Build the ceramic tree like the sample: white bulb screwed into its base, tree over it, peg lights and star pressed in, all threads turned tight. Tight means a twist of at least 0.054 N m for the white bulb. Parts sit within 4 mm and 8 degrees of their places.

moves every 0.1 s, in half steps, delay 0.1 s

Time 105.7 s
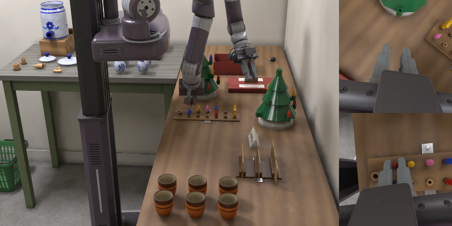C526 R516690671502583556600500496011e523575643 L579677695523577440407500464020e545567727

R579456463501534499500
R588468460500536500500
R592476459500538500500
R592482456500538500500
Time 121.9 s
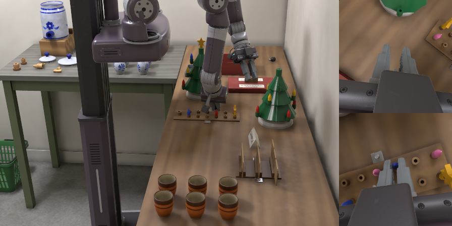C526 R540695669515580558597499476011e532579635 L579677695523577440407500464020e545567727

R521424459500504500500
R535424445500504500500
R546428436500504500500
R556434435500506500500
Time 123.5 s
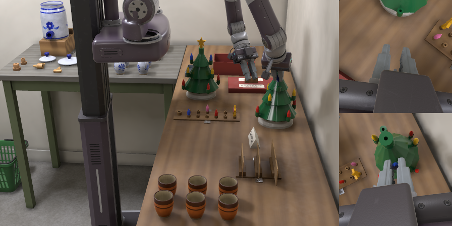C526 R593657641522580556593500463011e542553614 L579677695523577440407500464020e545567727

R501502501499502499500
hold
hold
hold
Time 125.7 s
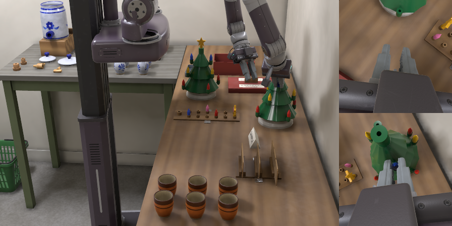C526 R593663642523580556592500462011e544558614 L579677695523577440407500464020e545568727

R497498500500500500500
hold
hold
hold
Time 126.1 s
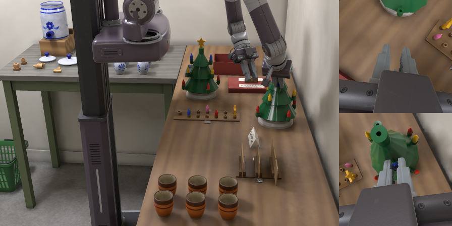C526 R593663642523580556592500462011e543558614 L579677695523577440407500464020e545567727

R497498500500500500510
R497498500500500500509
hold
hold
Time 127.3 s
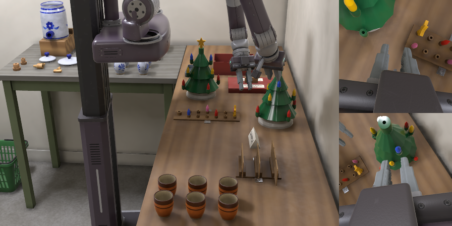C526 R583653632533579552585500447020e534545609 L566682672504580440400500493024e545569709

R419526482501532499500 L398522455506534500500
R431532488501532499500 L401524472504534499500
R443532492503532500500 L409524483503532500500
R459526496503530500500 L438522489503524500500
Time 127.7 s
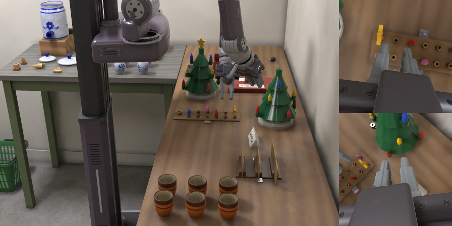C526 R569659629546577544570500428020e527546608 L546687665490582444402500517024e542572700

R472518497501526499500 L463520492503514500500
R484508499 L482514496
L492504500500502500500
R499498501500502500500
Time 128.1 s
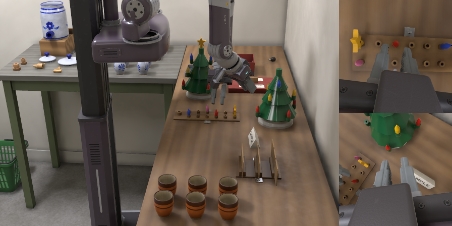C526 R566661628551576539561500421020e525548608 L541690663487583446403500524024e541574697

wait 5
R497498503
hold
hold
hold
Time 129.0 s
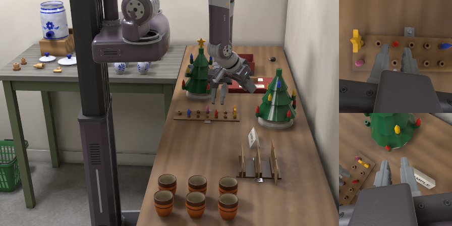C526 R566661629551577539560500420020e525548609 L541690663487583446403500524024e541574698

L493520490
L490538479
L491540477
L494530483
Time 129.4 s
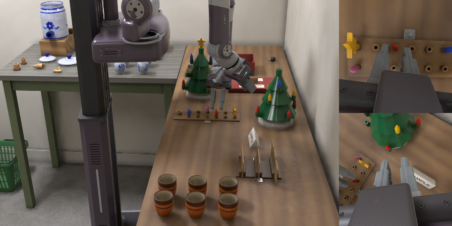C526 R566661629551577539560500420020e525548609 L540696660486583446403500524024e541580694

L497516492
L497504497
hold
hold
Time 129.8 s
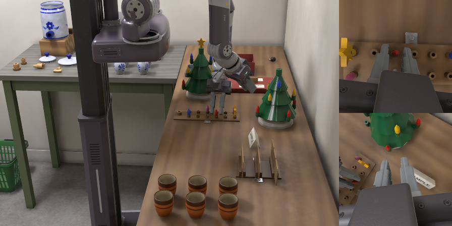C526 R566661629551577539560500420020e525548609 L540698659487583446403500524024e541582693

hold
L499500501500500500476
hold
hold
hold
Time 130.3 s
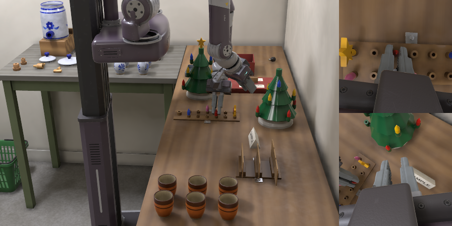C526 R566661629551577539560500420020e525548609 L540698659487583446403500524011e541583693

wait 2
L499480501
L506460503500498500500
L527444507500488500500
L548438511500478500500
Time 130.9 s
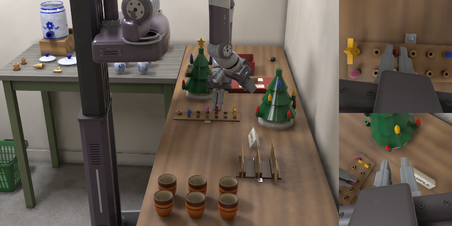C526 R566661629551576539560500420020e525548609 L542691659489583445402500520011e541576694

L569438515499470501500
L585444519499468501500
L595452521500466500500
L601462524500466500500
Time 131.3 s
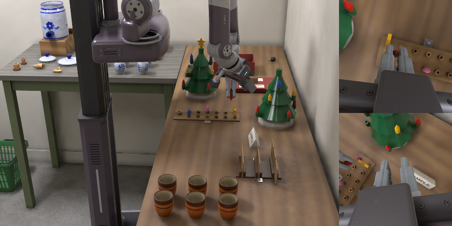C526 R566661629551576539560500420020e525548609 L559680663501583444400499498011e542566700

L603478524500466500500
L603494524501468499500
L593508522500468497500
L578520521500468497500
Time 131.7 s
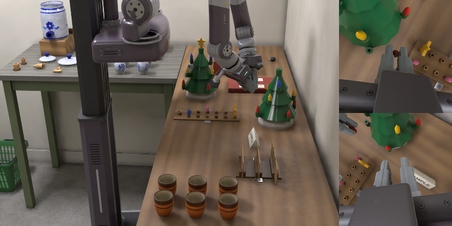C526 R566661629551577539560500420020e525548609 L581678668514583446403499474011e546567704

L551526514500474497500
L525526506501484499500
L508516503
hold
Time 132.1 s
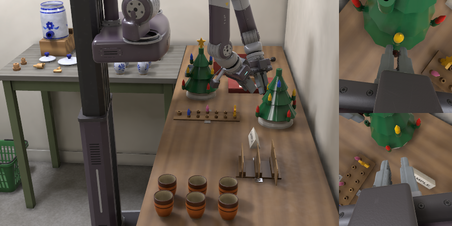C526 R566661629551577539560500420020e525548609 L589683670521583448408500462011e547573705

hold
hold
L497510500
L497518500
L499518501499498499500
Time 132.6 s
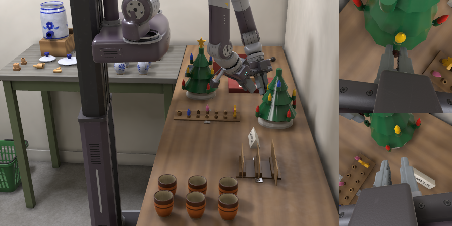C526 R566661629551577539560500420020e525548609 L588685670521583448407500462011e547575705

L499512501
hold
L496502501
hold
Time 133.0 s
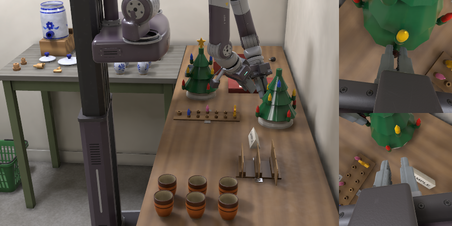C526 R566661629551576539560500420020e525548609 L589686670522582448408500461011e547577705

hold
L497504500
L497508500
L499510499
L499512499
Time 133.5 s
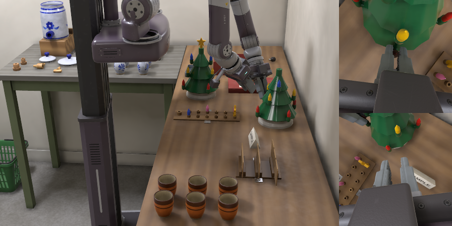C526 R566661629551576539560500420020e525548609 L589687670522582448408500461011e548577705

L499512499
L499510499
hold
L499508499
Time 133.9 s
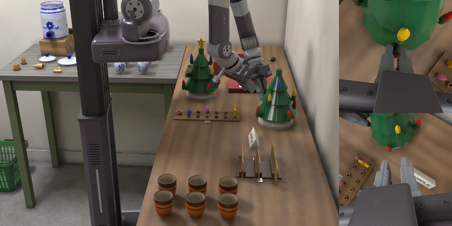C526 R566661629551576539560500420020e525548609 L589688670522582448408500461011e548578705

L497504500501500501500
L497498500
hold
hold
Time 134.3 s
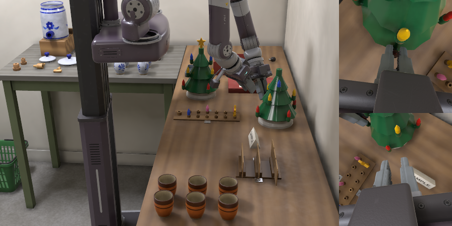C526 R566661629551577539560500420020e525548609 L589688670522583448408500461011e548578705

hold
L497498500500500500510
L497498500500500500509
hold
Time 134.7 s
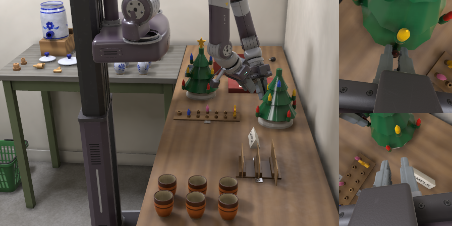C526 R566661629551577539560500420020e525548609 L589688670522583448408500461021e548578705

hold
L496486507
L492466517
L477446520500502500500
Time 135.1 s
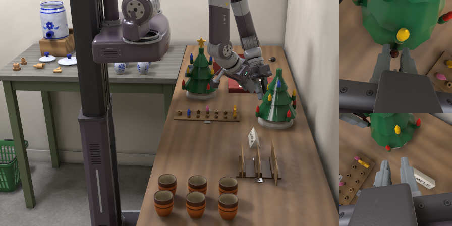C526 R566661629551577539560500420020e525548609 L588686670522583448408500461020e547575706

L458434511500506500500
Re493502501 L432434495499510499504e490458501
L409446478497514500500
L392462469499514501500
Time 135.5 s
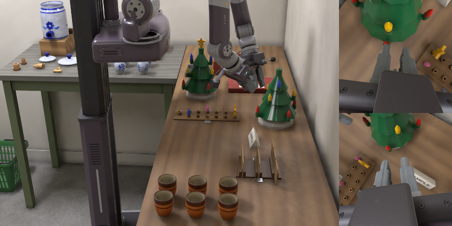C526 R566661629551576539560500420020e524548609 L578674671520582447406500466024e543560706

L384478469499516501500
L381494472497516500500
L380506479497516500500
L380518488497518500500
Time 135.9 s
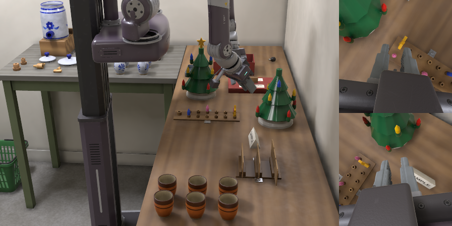C526 R566661629551576539560500420020e524548609 L555670665515582444403501476024e536556700

L380526496497518500500
L384534503496516501500
L388544510496516501500
L398550515497516500500
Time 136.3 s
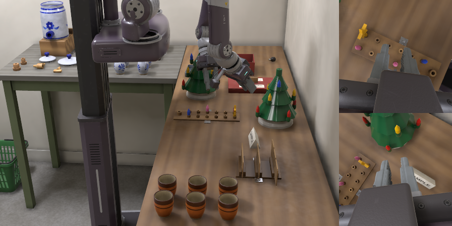C526 R566661629551577539560500420020e524548609 L533676664509581442401500486024e533561697

L410552517497514500500
L431548513499512501500
L458540506500508500500
L480528500
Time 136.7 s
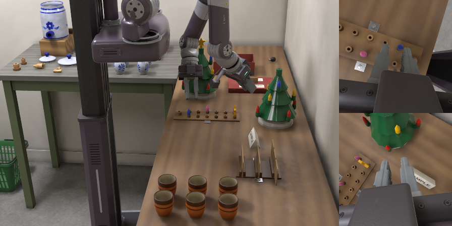C526 R566661629551577539560500420020e524548609 L514688667502580440400500497024e532577695

Re501500499 L492512500e489510500
Le490498501
hold
hold
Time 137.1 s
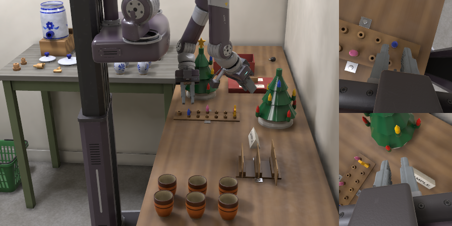C526 R566661629551577539560500420020e524548609 L513690667502580440400500498024e530579695

hold
hold
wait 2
L500520492
L501538479
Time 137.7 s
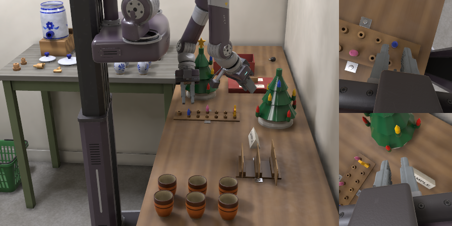C526 R566661629551577539560500420020e524548609 L513691666502580440400500498024e530580694

L500540477500502500500
L499530482
L499516490
hold
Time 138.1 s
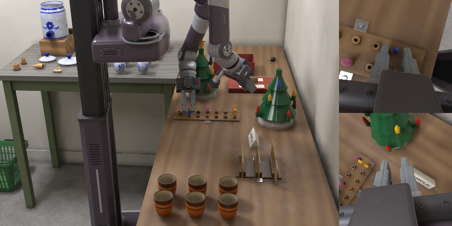C526 R566661629551577539560500420020e524548609 L513698662501580440400500499024e529587689

hold
L497498503500500500476
hold
hold
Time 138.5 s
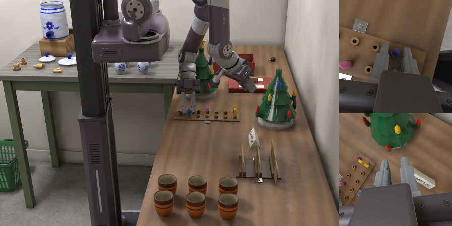C526 R566661629551577539560500420020e524548609 L513699662501580440400500499024e529587689

hold
hold
hold
L500476500
L507452501
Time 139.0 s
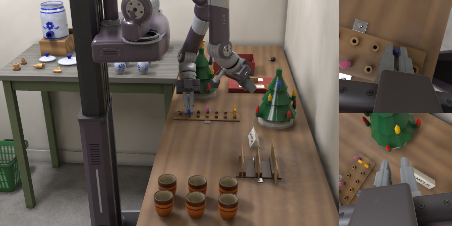C526 R566661629551577539560500420020e524548609 L513697662501580440400500498011e529585689

L530432501500498500500
L555424498
L578426498497496500500
L591432500
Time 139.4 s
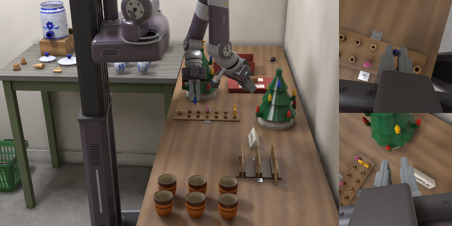C526 R566661629551576539560500420020e524549609 L523682662502580440400500497011e531569694

L599440500500496500500
L599446500
L602450500500496500500
L603452498500496500500
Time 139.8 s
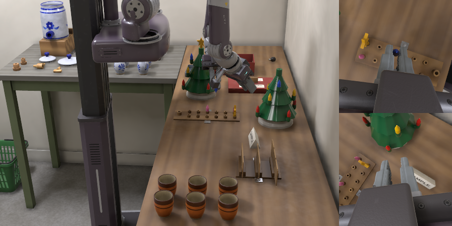C526 R566661629551577539560500420020e524548609 L542672662503580440400500495011e534559698

L605454500499494499500
L605458500
L606460501500496500500
L605464500500496500500
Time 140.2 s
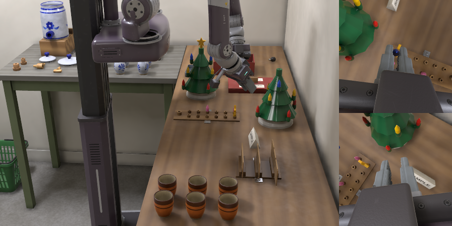C526 R566661629551577539560500420020e524548609 L567662661505580440400499492011e539552702

L605466500500494500500
L605470500
L596478500500496497500
L582488500500494497500
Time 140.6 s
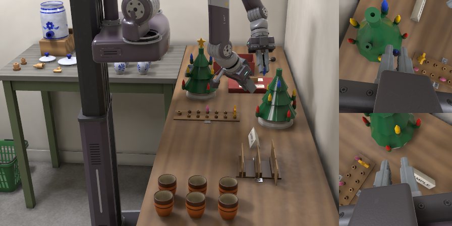C526 R566661629551577539560500420020e524548609 L589656661506580440401499489011e544556704

L557500500
L531508500
L511508500
hold
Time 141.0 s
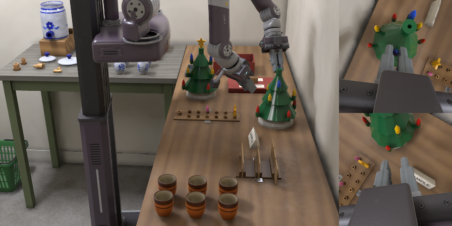C526 R566661629551577539560500420020e524548609 L598657661508580440401500487011e547561704

hold
hold
hold
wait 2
L496498501
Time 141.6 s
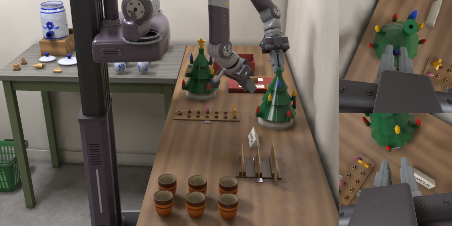C526 R566661629551577539560500420020e524548609 L598657661508580440401500487011e547561704

hold
hold
hold
L496508501
L494518500
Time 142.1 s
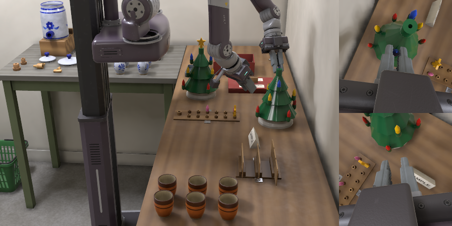C526 R566661629551577539560500420020e524548609 L598658661508580440401500487011e547562704

L494518500
L497512500
hold
hold
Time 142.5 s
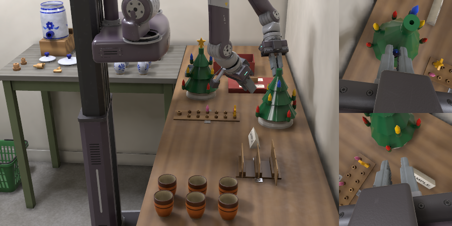C526 R566661629551576539560500420020e524548609 L598660661508580440401500487011e547564704

hold
L497506500
L496510499
L497512497
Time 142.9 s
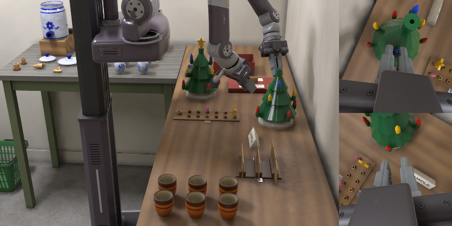C526 R566661629551577539560500420020e524548609 L598661661508580440401500487011e547564704

L497512497
L497512497
L497510497
hold
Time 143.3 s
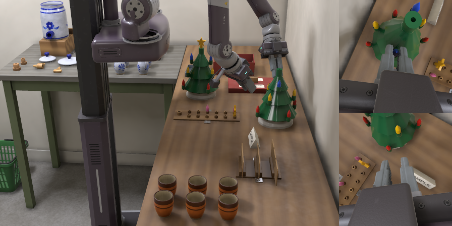C526 R566661629551576539560500420020e524548609 L598662661508579440401500487011e548565704

hold
L497504497
L496498499
hold
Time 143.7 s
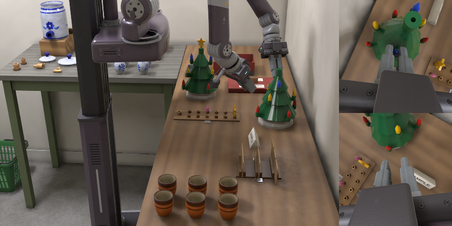C526 R566661629551577539560500420020e524549609 L598662661508580440401500487011e548565704

R497498500
hold
hold
L497498500500500500510
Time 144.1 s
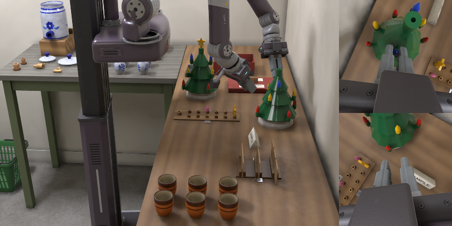C526 R566661629551577539560500420020e524548609 L598662661508580440401500487011e547565704

L497498500500500500509
hold
hold
L497494503
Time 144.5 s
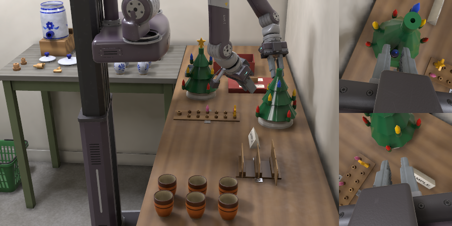C526 R566661629551577539560500420020e524548609 L597662661508580440401500487020e547565704

L496480513
L493464521
L479462524499502501500
L462472521499506501504
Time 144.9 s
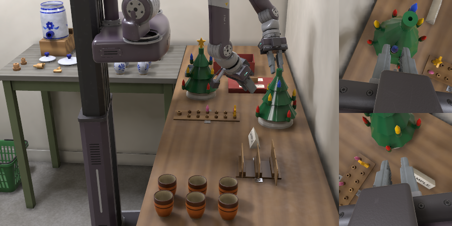C526 R566661629551577539560500420020e524548609 L596656664508580440401500487020e546559706

L435498514497510500500
L411524507497512500500
L401548503497512500500
L404564500497512500500
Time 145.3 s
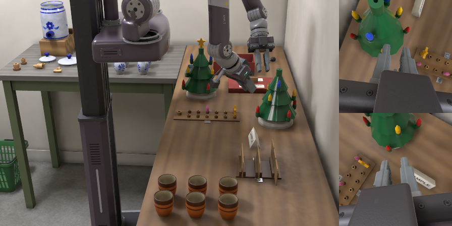C526 R566661629551577539560500420020e524548609 L582659666504579438400500494023e544555707

L412576498497514500500
L419582496497514500500
L432582495497512500500
L445574493497512500500
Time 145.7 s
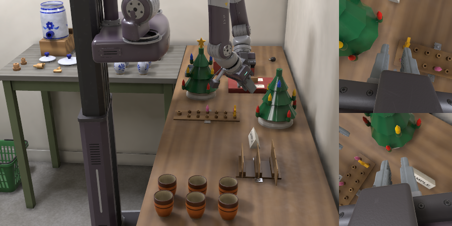C526 R566661629551577539560500420020e524548609 L563677665497577436400500504024e545568706

L462556490499508501500
L479538490500504500500
L490520493500502500500
hold
